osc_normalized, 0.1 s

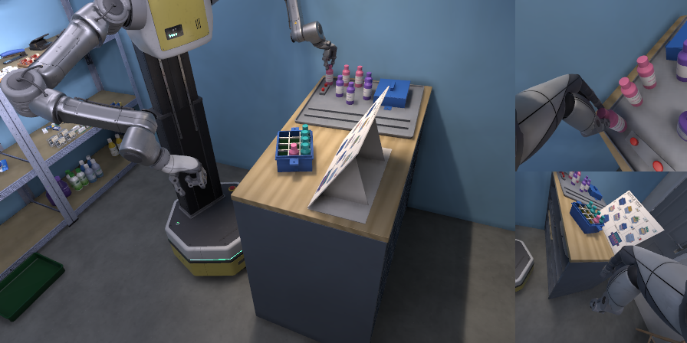R 551 -325 981, 0 0 -100, 34 94 0, 31, tips 13 18 134, 16 83 135, 7 47 80, -11 44 71. L 223 709 923, 0 0 -100, 6 -100 0, 8, tips 16 -34 134, 17 -68 135, 7 -47 80, -11 -43 71. Base. Camera 1369 -678 1700, -63 47 -62, 66 75 -11

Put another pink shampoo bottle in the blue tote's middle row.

[0.000, 0.000, 0.000, 0.000, 0.000, 0.000, 0.40, 0.000, 0.000, 0.000, 0.000, 0.000, 0.000, 0.000, 0.000, 0.000, 0.000, 0.000, 0.000, 0.005, 0.000, 0.047, -0.002, 0.002, -0.056, 1.00, 0.001, -0.014, -0.010, 0.001, 0.007, -0.003, 0.000, -0.001, -0.009, 0.000, 0.000, 0.000, 0.000, 0.000, 0.000]
